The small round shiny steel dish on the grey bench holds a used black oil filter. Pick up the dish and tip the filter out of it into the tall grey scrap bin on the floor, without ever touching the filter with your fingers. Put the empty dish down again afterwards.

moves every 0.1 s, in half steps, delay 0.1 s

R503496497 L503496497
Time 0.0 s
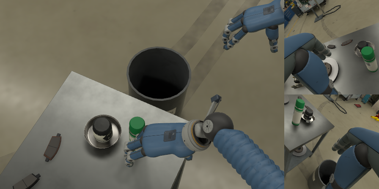C559 R620830499500600500401500512153t526483696i537667699m507668700r478668694e671693423 L528819381500600500599500488154t526517696i537333699m507332700r478331694e618722285

Rt500498500i500503499m500501500 L503496497
Rt501489496i500513494m500507496r500503498
Rt499479489i500524485m500516489r500513492
Rt503472481i500528477m500532479r500520487
Rt508475481i500521481m500522483r500533477
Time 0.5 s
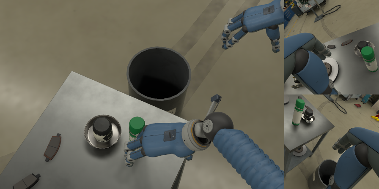C559 R620830499500600500401500512153t526468690i537683691m507679692r478676689e671693423 L528819381500600500599500488154t526517696i537333699m507332700r478331694e618722285

Rt500486487m500509489r500522482
Rt497495493i500505494m500505492r500510489
Rt497500498r500501496
Rt505500497
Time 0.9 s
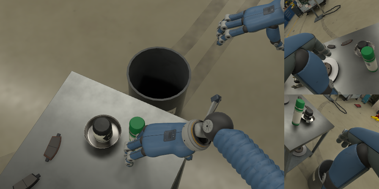C559 R620830499500600500401500512153t528447676i537699674m507698675r478701669e671693423 L528819381500600500599500488154t526517696i537333699m507332700r478331694e618722285

R503500497t496501498 L503500497
R503506497t497500499e487516504 L503508497e490522507
R503518497e489528503 L503520497e490534507
R503532497e489542503 L503532497e492548509
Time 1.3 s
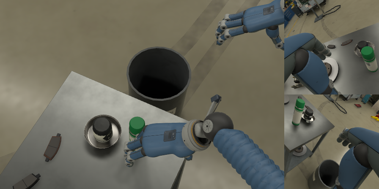C559 R620831499500600500401500512153t526448672i537700672m507701673r478701668e671694423 L528820381500600500599500488154t526517696i537333699m507332700r478331694e617723285

R503544497e489552506 L503544497e492556509
R503554497e486556509 L503554497e490562507
R503556497e486558511 L503558497e489564509
R501552499e486556509 L503552497e490562507
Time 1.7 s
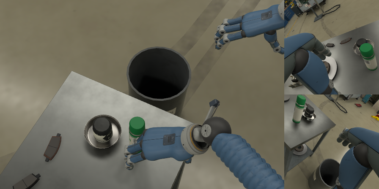C559 R620840499500600500401500512153t526448672i537700672m507701673r478701668e671703424 L528829381500600500599500488154t526517696i537333699m507332700r478331694e617732285

R501546499e489554506 L503548497e490560507
R503544497e489554503 L504546496e492560506
R503546497e489554503 L504546496e490560507
R503544497e489556503 L501544496e492560509
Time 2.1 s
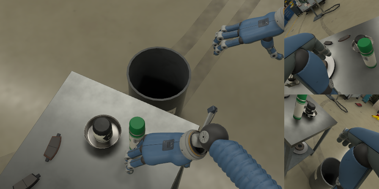C559 R620850499500600500401500512153t526448672i537700672m507701673r478701668e671712424 L528838381500600500599500488154t526517696i537333699m507332700r478331694e617741285

R503546497e489556503 L500546497e492560509
R503546497e490556504 L501546499e492562509
R503548497e490556504 L503548497e490562507
R503544497e490556501 L503544497e492560506
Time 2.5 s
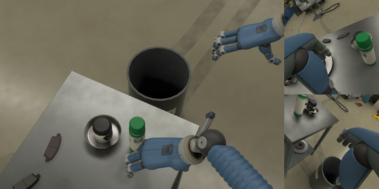C559 R620859499500600500401500512153t526448672i537700672m507701673r478701668e671721424 L528847381500600500599500488154t526517696i537333699m507332700r478331694e617750285

R503546497e489556503 L503548497e492560506
R501544499e489556503 L503546497e492560506
R501546499e490556504 L503548497e492560506
R501546499e490556504 L503548497e492560506
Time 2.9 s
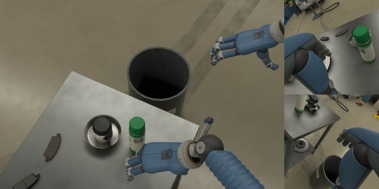C559 R620868499500600500401500512153t526448672i537700672m507701673r478701668e671730424 L528856381500600500599500488154t526517696i537333699m507332700r478331694e617759285

R503546497e492554503 L503546497e493560507
R503544497e490556501 L503544497e493560507
R503538497e491554497 L503538497e494560506
R503530497e494550494 L503530497e494554506
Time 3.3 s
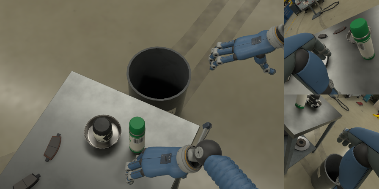C559 R620877499500600500401500512153t526448672i537700672m507701673r478701668e671739424 L528865381500600500599500488154t526517696i537333699m507332700r478331694e617768285

R501516499e494534497 L503518497e494540506
hold
R501498499
hold
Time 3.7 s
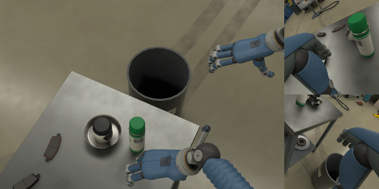C559 R620880499500600500401500512153t526448672i537700672m507701673r478701668e672743423 L528869381500600500599500488154t526517696i537333699m507332700r478331694e618772285

hold
hold
hold
R483494492500498500500t500507506i500492508m500492508r500492508
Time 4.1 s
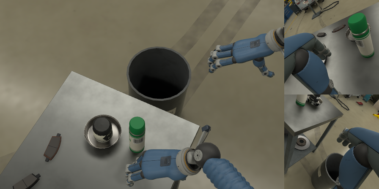C559 R620880499500600500401500512153t526448672i537700672m507701673r478701668e671743423 L528869381500600500599500488154t526517696i537333699m507332700r478331694e617772285

R460490486501496501500t500511510i500488512m500488512r500488512
R429486481501494501500t500512510i500488512m500488512r500488512
R405482477500492503500t500511507i500487510m500488510r500487511
R387478473500490503500t500510506i500494504m500494504r500494505
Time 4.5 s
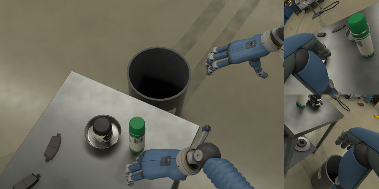C559 R612879497500600500400500509153t526459682i537688684m507689686r478689680e667745420 L528869381500600500599500488154t526517696i537333699m507332700r478331694e617772285

R378478470500490506500i500494504m500494504r500493504
R374476469500490506500t500504503i500497503m500496503r500497502
R372476467501490507500t500502502i500497503
R371476469501490507500t500499500i500501500m500501500
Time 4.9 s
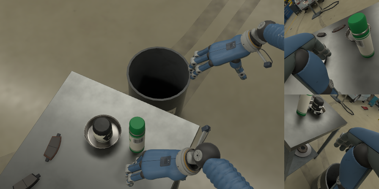C559 R590876493500600499400500503153t526469688i537681690m507681691r478682686e659750416 L528869381500600500599500488154t526517696i537333699m507332700r478331694e618772285

R371476469500490508500t500499498i500495502m500497501
R371476469500490508500t500496497i500499500m500499500
R372476470500490508500t500502500m500499500
R372478467500490508500t500509503i500496501m500499500
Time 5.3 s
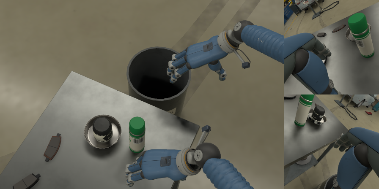C559 R566872487499600499400499496153t526467687i537678691m507679692r478681686e651757415 L528869381500600500599500488154t526517696i537333699m507332700r478331694e618772285

R372478464500490508500t500518506i500491503m500496501
R372480459500490508500t500519506i500489504m500494501
R374484454500490508500t500493499i500505499m500502500
R377488449500492508500
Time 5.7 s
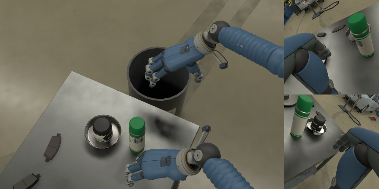C559 R543869481498600499401498490153t526485693i537670694m507675692r478681686e642765416 L528869381500600500599500488154t526517696i537333699m507332700r478331694e618772285

R379490446501492510500i500509497e448554513
R382492440501492510500e449558512
R383494436501492510500e448562513
R385498432500492508500
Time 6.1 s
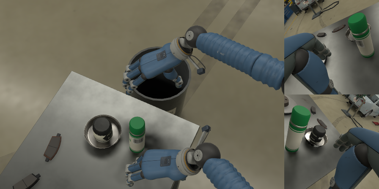C559 R520869472496600499401496484153t526470689i537680691m507680692r478681686e633774417 L528869381500600500599500488154t526517696i537333699m507332700r478331694e618772285

R388500426500494508500
R392504422500494508500
R395508416500494508500
R397510413500494508500
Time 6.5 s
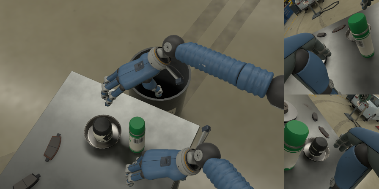C559 R500870458496600498402495480153t526470689i537680691m507680692r478681686e625787417 L528869381500600500599500488154t526517696i537333699m507332700r478331694e618771285

R402512412500494508500
R412514416
R424514420499496510500
R444512437
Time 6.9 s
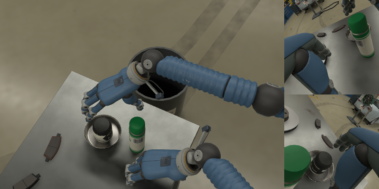C559 R482873443495600499403495477153t526470689i537680691m507680692r478681686e617802420 L528869381500600500599500488154t526517696i537333699m507332700r478331694e618771285

R463508452
R480502475
R494498489
hold
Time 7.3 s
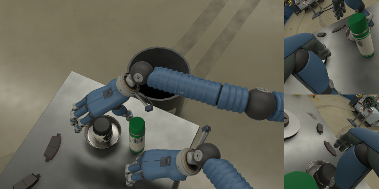C559 R475875435493600499403493476153t526470689i537680691m507680692r478681686e615807421 L528869381500600500599500488154t526517696i537333699m507332700r478331694e618771285

hold
R504516499500500500500
R503538500501502496500
R503568500501504493500
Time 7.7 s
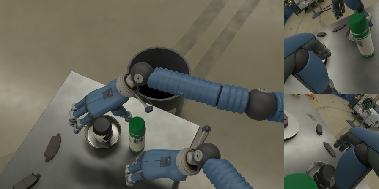C559 R474876435492600498403492476153t526470689i537680691m507680692r478681686e614809421 L528869381500600500599500488154t526517696i537333699m507332700r478331694e618771285

R503586500501504490500
R503584497503504491500
R506574497501502493500
R508556497501502496500
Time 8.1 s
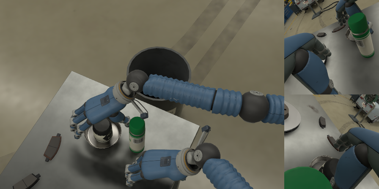C559 R474891435499600500402499478153t526470689i537680691m507680692r478681686e611820424 L528869381500600500599500488154t526517696i537333699m507332700r478331694e618771285

R510544499
R510532499
R510524499
R511512497
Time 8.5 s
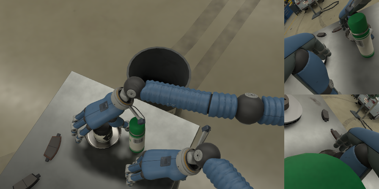C559 R473900436500600500402500479153t526470689i537680691m507680692r478681686e610825425 L528869381500600500599500488154t526517696i537333699m507332700r478331694e618771285

R511504497
hold
hold
Rt497511505i501487505m500489503r499486504
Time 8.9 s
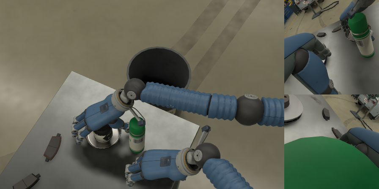C559 R474901435500600500402500479153t526470689i537680691m507680692r478681686e610825424 L528869381500600500599500488154t526517696i537333699m507332700r478331694e618771285

Rt499524509m500486503r498486504
Rt499509504i501486504m500487502r499486504
Rt501504502i500486503m500488502r500486503
Rt500493498i499486503m500490502r501486503
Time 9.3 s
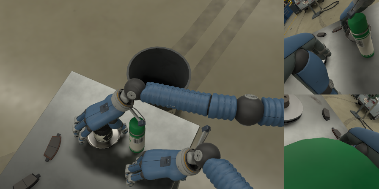C559 R474901435500600500402500479153t525485695i538665696m507666695r476666691e610825424 L528869381500600500599500488154t526517696i537333699m507332700r478331694e618771285

Rt500501500i499486502m500491502r501486502
Rt501510502i499486502m500491502r501486501
Rt502516503i500486501m500491502r500486501
Rt504522504i500487501m500491502r500487500
